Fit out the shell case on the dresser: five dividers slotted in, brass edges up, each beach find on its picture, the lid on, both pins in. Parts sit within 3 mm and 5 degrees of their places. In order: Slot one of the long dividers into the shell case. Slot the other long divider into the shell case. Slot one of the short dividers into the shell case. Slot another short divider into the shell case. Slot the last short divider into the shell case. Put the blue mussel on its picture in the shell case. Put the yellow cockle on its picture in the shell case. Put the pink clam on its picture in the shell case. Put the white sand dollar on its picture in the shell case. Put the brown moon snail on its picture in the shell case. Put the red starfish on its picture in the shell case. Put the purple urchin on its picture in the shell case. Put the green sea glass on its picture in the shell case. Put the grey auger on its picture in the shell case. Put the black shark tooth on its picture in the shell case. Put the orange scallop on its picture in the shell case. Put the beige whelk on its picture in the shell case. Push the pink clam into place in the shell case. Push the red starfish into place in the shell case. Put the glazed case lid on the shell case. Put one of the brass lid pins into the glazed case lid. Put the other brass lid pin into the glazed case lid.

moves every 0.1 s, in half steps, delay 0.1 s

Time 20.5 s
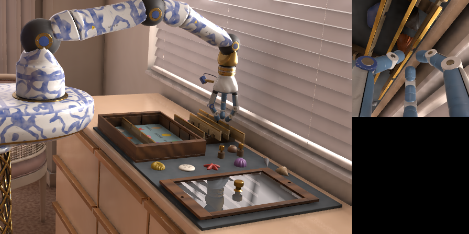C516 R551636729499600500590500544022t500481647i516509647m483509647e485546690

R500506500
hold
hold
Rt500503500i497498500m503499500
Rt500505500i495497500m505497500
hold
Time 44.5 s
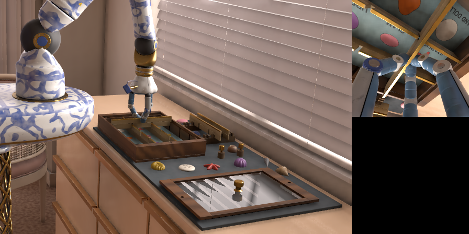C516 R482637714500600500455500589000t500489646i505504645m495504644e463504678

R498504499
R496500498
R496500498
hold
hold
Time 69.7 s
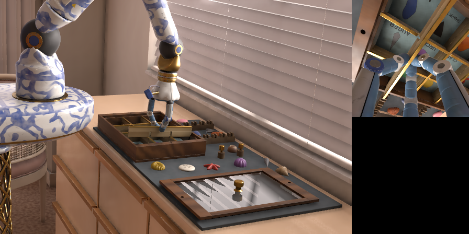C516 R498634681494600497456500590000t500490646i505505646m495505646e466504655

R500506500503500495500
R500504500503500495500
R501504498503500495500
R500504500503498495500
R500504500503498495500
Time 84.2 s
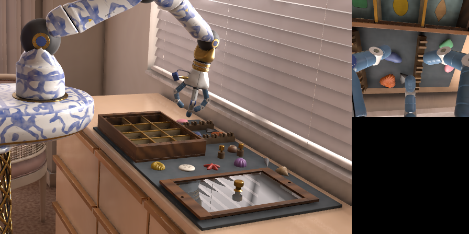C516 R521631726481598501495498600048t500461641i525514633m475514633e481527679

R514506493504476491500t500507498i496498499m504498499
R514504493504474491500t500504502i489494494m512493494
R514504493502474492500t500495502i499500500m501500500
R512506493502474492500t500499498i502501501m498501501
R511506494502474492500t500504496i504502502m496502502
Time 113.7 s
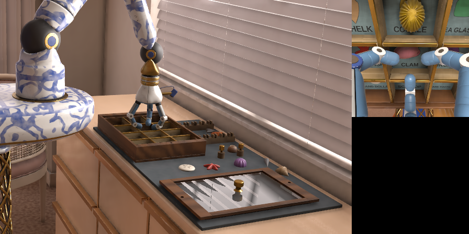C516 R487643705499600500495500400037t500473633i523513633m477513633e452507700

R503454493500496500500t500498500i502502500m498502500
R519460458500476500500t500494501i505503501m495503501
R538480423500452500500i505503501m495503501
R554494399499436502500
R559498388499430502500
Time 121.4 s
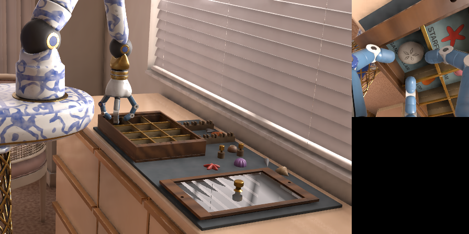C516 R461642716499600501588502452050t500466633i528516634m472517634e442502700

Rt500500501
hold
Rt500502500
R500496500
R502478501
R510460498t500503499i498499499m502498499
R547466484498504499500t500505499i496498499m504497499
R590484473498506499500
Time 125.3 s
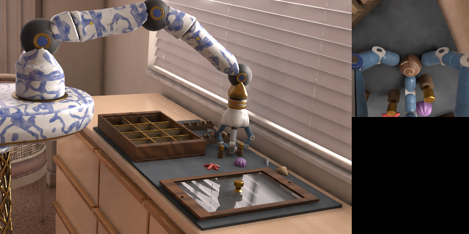C516 R557653688499600501578501438037t500473633i523513632m477513632e489547681

Rt500504500i496498500m504498500
Rt500505500
Ri496498500m504498500
Rt500503500i496498500m504498500
Rt500503500i496498500m504498500
Rt500501500i501500500m499500500
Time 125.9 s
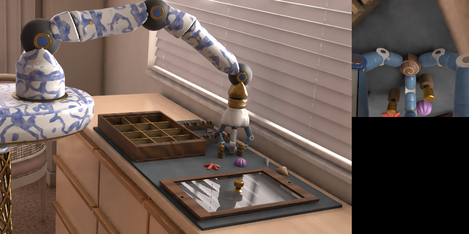C516 R557652688499600501578501438027t500479633i519511633m481511633e489547681

Rt500500499i497498498m503498498
Rt500502497i494497496m506497496
Rt500504497i492495495m508495495
Ri493496496m507496496
Ri494497497
R500496500
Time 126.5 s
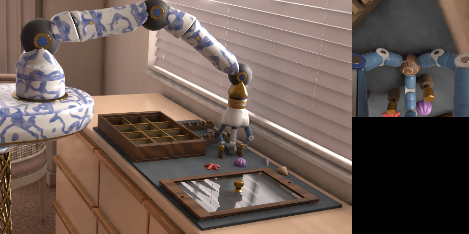C516 R557652688499600501578501438026t500478632i518510632m482510632e489547681

R500484500
R500470500
R500448500
R498430499500496500500
R485432495499478502500
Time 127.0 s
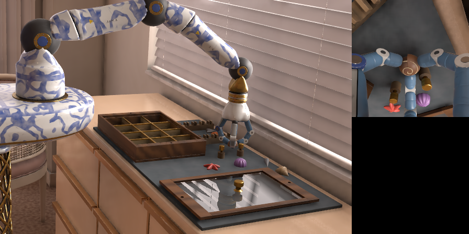C516 R557646688500600501578501438026t500478632i518510632m482510632e487543681

R470448493499456502500
R455472492501434503500
R442490491502418501500
R439500489500410500500
R437500488499410502500
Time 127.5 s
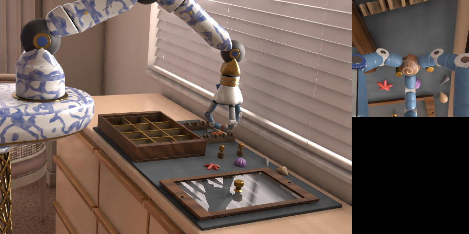C516 R548634687500600501598501481026t500478632i518510632m482510632e481526677

R438500491499410502500
R438500491501410503500
R437502488501410503500
R437502488499410502500
R440500492500414500500
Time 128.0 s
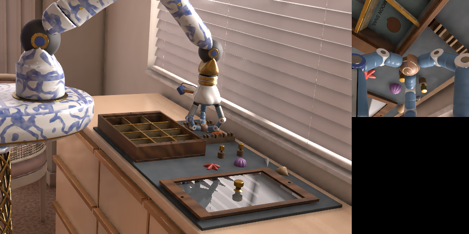C516 R531635683500600501578500563026t500478632i518510632m482510632e475515669

R446500492502420501500
R460506492501440503500
R476510495499464502500
R489508499499484502500t500505497i494498498m507495496
hold
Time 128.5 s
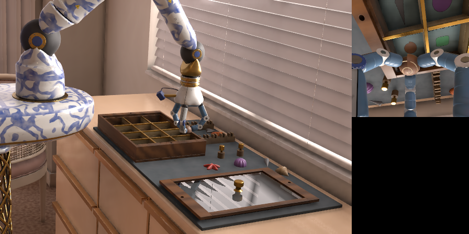C516 R518636681500600501526499597026t500478632i518510632m482510632e472510663

hold
hold
R500508500500498500500
R498518499498494499500
R498520499
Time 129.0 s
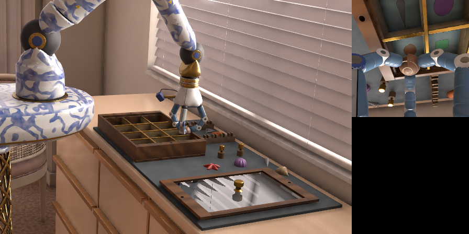C516 R518637681499600501523500597026t500478632i518510632m481510633e472510662

R499518502
R500512500
Rt500504498i496498498m505496496
Rt500501499i499499499m502499499
Rt500499500i501500500m499500500
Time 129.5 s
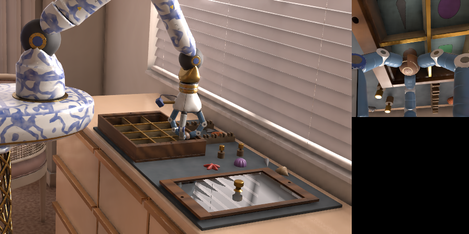C516 R518641681499600500521500598026t500478632i518510632m481510633e474512663

Rt500498500i501501500m499501500
Rt500498500i502501500m498501500
Rt500497500i502502500m498502500
Rt500497500i503502500m497502500
Ri503502500
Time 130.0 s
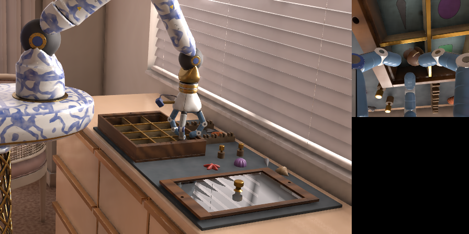C516 R518641681499600500521500598030t500476632i520511632m480511633e474512663

hold
Rm499501500
hold
hold
hold
R501480498
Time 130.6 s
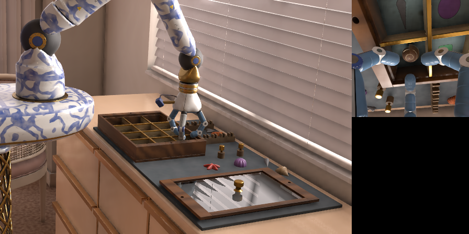C516 R518641681499600500521500598036t500474632i523513632m477513633e474512663

R506462492500506500500t500498500i502502500m498501500
R522468462500524500500t500495500i504503500m496503500
R544486430500544500500
R558496410500556500500
R561500403500562500500
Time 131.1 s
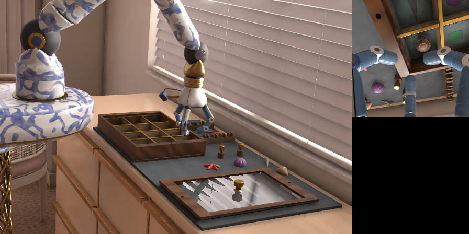C516 R523635673499600500538500592044t500470632i526515632m474515633e473510659

R559502406500560500500
R552500416499552497500
R538500438499538497500
R525500461498524499500
R511500481500512500500
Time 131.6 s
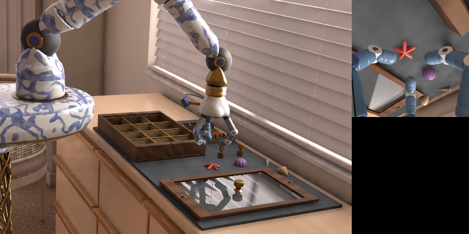C516 R537635651499600501578500562046t500469632i527516632m473516633e478518651

hold
hold
R499500502498500499500
hold
hold
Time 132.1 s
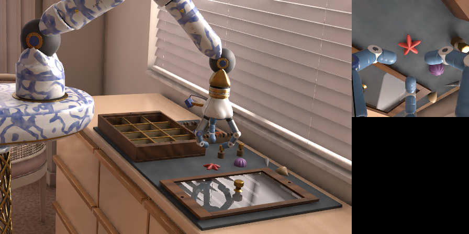C516 R539635648499600500582500558046t500469632i527516632m473516633e479519651

R500514500
R500532500
R499548502
R499556502500502500500
R497552501
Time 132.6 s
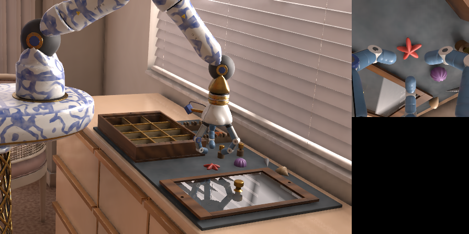C516 R539641648499600500582501558046t500469632i527516632m473516633e481522651

R498544499501500498500
R498532499
R500524500
hold
R500504500
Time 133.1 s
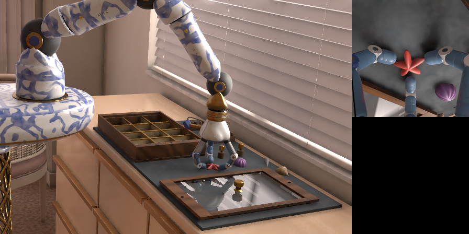C516 R539652648500600501582500557046t500469632i527516632m473516632e485529650

hold
Ri501500501
hold
R500502500
R500500500t500502501i499499501m502499501
Rt500504501i496498501m504498501
Rt500504500
Rt500505500i496498500m504497500
Rt500502499i499499499m502499499
Rt500504498i496498497m504497497
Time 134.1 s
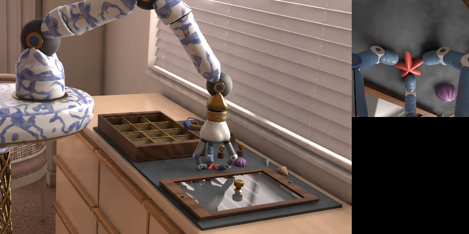C516 R539652648500600501582500557040t500472633i525514632m476514633e485529650

Ri495497497m505497497
hold
R500498500i496498499
R500488500
R500472500
R498450499t500504498i495497497
R497436501i494497497m506496497
R491432514502502501500
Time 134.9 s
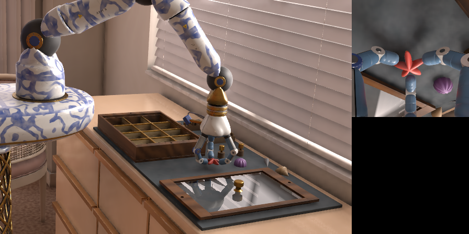C516 R539646648500600500582500557039t500473633i524514632m476514632e483525650

R480436528501506503500t500505498i493497497m507495497
R457460555499512502500
R436488580500516500500
R428498592500516500500
R428500592499516502500
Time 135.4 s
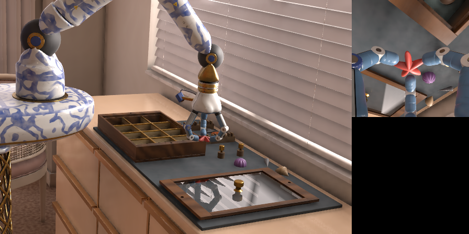C516 R529634660500600501586500551039t500473633i524514632m476514632e474512658

R426500591501518503500
R426500591502518501500
R426500593502518501500
R427498594501518503500
R427498594499516502500
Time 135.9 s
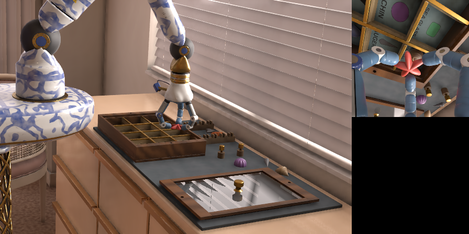C516 R509634685500600501593500535039t500473633i524514632m476514632e464504673

R428500592500516500500
R427500594502518501500
R427500590502518501500
R430500589502516501500
R436500580502514501500
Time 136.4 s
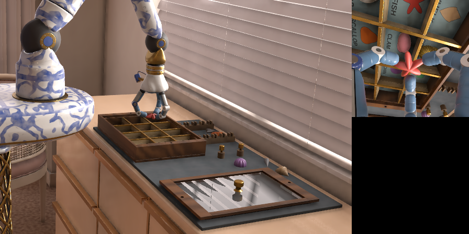C516 R489634711500600501598500519039t500473633i524514632m476514633e453501690

R454506560500510500500
R472510536499506502500
R488508516
hold
hold
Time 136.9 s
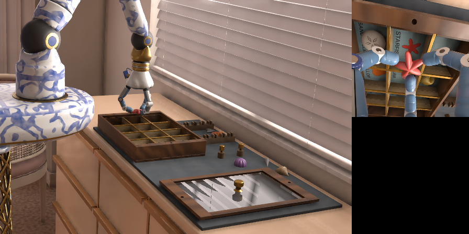C516 R478636724499600500599501511039t500473633i524514632m476514633e446503699

hold
R499514497500498500500
R495526496500496500500
R497530496
R499524497
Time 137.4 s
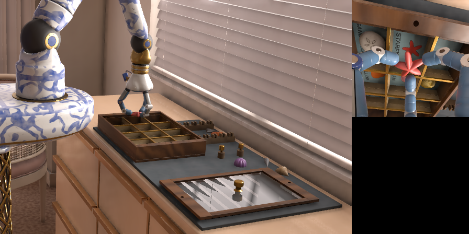C516 R477639724499600500599501512039t500473633i524514632m476514633e448504700

R501514498
R500504500t500504498i495497498m506497497
Rt500501499i498499499m502499499
Rt500499500i501500500m499500500
Rt500498500i501501500m499501500
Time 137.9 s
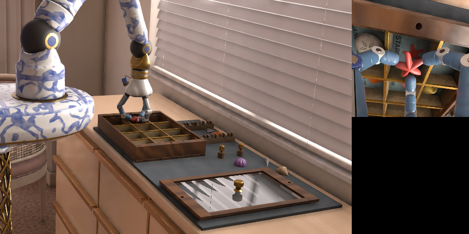C516 R477642724499600500599501513039t500472633i524514632m476514633e450506701

Rt500498500i502501500m498501500
Rt500497500i503502500m497502500
Rt500496501i503502501m497502501
Rt500497501m498501501
Ri502501501
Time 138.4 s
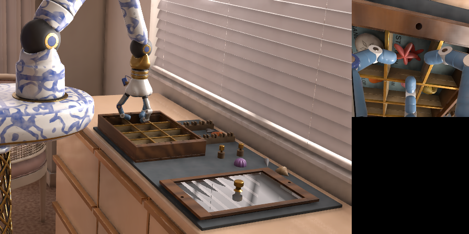C516 R477642724499600500599501513047t500468633i527516633m473516633e450506701

hold
hold
R500480500
R507460494t500503499i498498499m502499499
R533464471500494500500t500502499
R564480448500488500500t500504498i495497498m505497498
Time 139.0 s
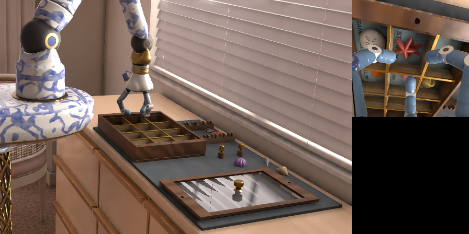C516 R478637723499600500599501513047t500469633i527516633m473516633e448504699

R583492431500486500500t500499500i499500499m501499499
R590498425500484500500t500501500i497498499m503498499
R592500422500484500500t500499501i501501501m499500501
R594502422498484499500i499499500m501499500
R591502423498484499500t500503499i496498499m503498499
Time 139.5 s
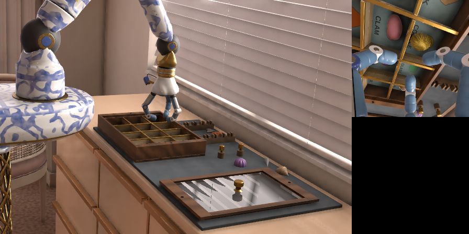C516 R502635704499600501596501527042t500470633i525514632m476514632e459505686

R591502423500484500500t500501500i501501500m499501500
R592500422500484500500
R594500422498484499500
R592502426499484497500t500499500
R590502425501484498500
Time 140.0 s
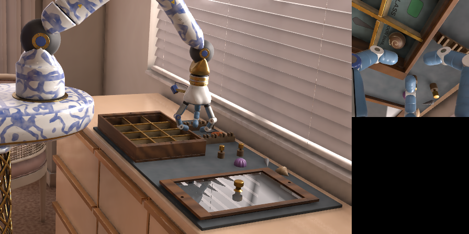C516 R528635683498600500591501542042t500471633i525515632m475515632e473513672

R592500422501484498500
R593500424499484497500
R589502427499486497500
R582502433499486497500
R564502448499488497500
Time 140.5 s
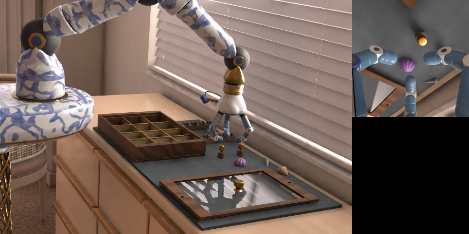C516 R552636662499600500583501555043t500470633i526515632m475515632e484527660

R541500468500492500500
R520500485
R506500496499500497500
hold
hold
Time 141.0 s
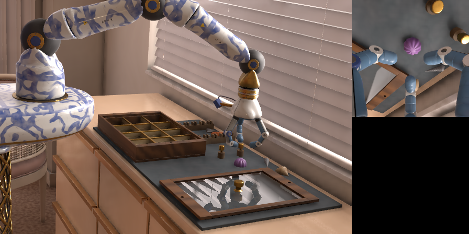C516 R560636656499600500581501559043t500470633i526515632m475515632e489537655

R500524504
R502550505
R502564505
R501564503
R499552502
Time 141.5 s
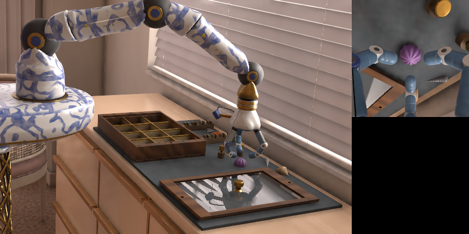C516 R561646657499600500581501559043t500470633i526515632m475515632e490542656

R500536500503500499500
R500516500
hold
Rm499500501
hold
Ri501500501
R498500499
R498496499t500503501i499499501m501499501
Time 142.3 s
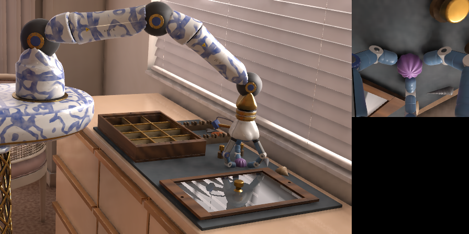C516 R561652657499600501581500559043t500470632i525515632m475515632e492547655

R500494500t500505501i496498501m503498501
Rt500505500m504498500
Rt500505500i495497500m504497500
Ri495497500m504497500
Rt500500499i495497500m502499500
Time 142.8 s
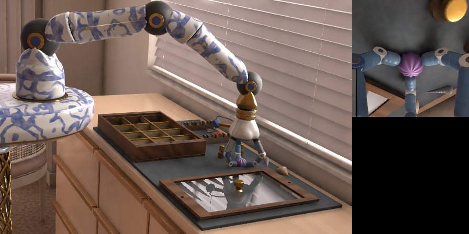C516 R561652657499600501581500559035t500475633i522513633m478513633e492547655

Ri497498498m503499498
Rt500502497i495497496m505497496
hold
Rm504498498
R500498500i497498498
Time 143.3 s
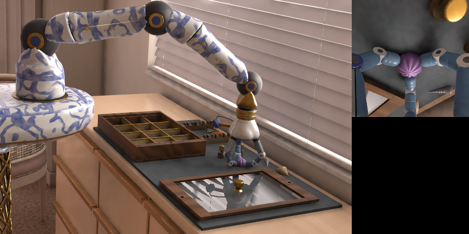C516 R561652657499600501581500559032t500475632i520511632m479512632e492547655

R500486500m504497498
R500472500i496498498
R500452500t500504499
R497436501
R481434509i496497498
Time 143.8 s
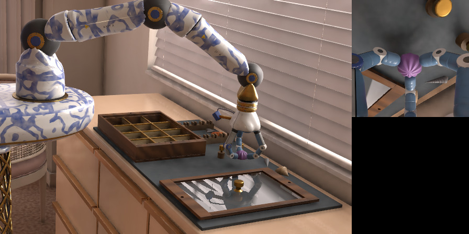C516 R561644657500600501581500559032t500475632i520512632m479512632e491543655

R460442519t500504498i495497497m505496497
R432464532i495496497
R406488545m506495497
R392498551
R391500553t500505497
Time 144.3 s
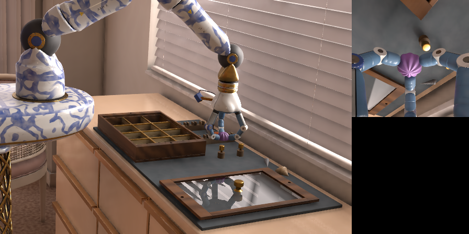C516 R543634665500600501581499559032t500475633i520511632m479511632e482523658

R391500553
R391500553
R391500553
R392500551
R397500551
